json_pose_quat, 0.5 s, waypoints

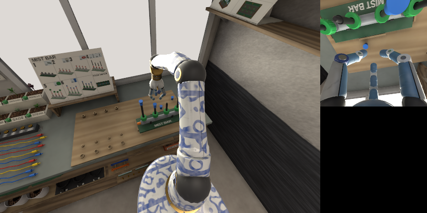R 600 -59 915, -3 3 -100, 65 76 0, 35, tips 0 -26 147, 22 12 146, -22 13 146. Base. Camera 14 125 1514, 62 -22 -75, -34 -94 0
{"arm": {"position": [0.600, -0.059, 0.915], "rotation": [0.019, -0.346, -0.938, -0.009], "gripper": 0.035, "thumb": [0.000, -0.026, 0.147], "index": [0.022, 0.012, 0.146], "middle": [-0.022, 0.013, 0.146]}, "base": [0.000, 0.000, 0.000]}

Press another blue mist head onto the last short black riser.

{"arm": {"position": [0.601, -0.096, 0.832], "rotation": [-0.001, -0.423, -0.906, -0.005], "gripper": 0.036, "index": [0.022, 0.013, 0.147], "middle": [-0.022, 0.013, 0.147]}}
